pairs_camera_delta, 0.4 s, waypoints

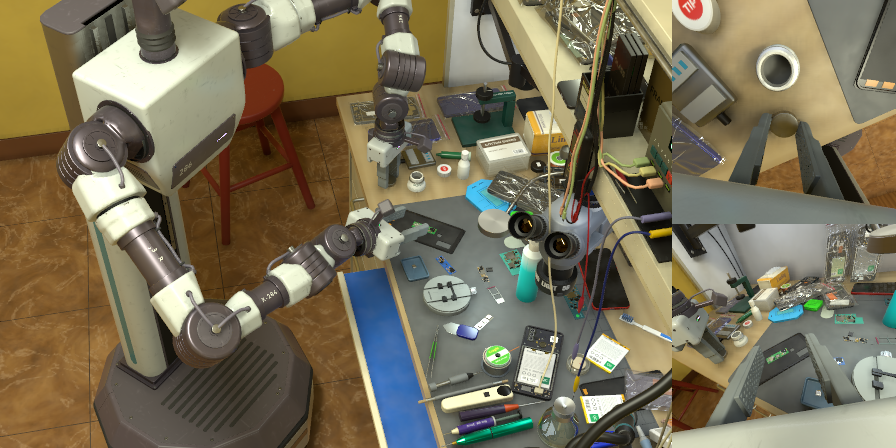R 154 -7 1953, 72 -23 66, 66 53 -53, 54. L 116 -95 2175, 2 70 72, -57 60 -56, 32. Camera 1499, -2 -70 -72

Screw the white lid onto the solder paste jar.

R: position x=-1 y=-27 z=+49 rotation rx=+0.0 ry=+0.3 rz=+0.4 | L: position x=+7 y=-29 z=-32 rotation rx=-0.1 ry=-1.8 rz=-1.8 grip=-10
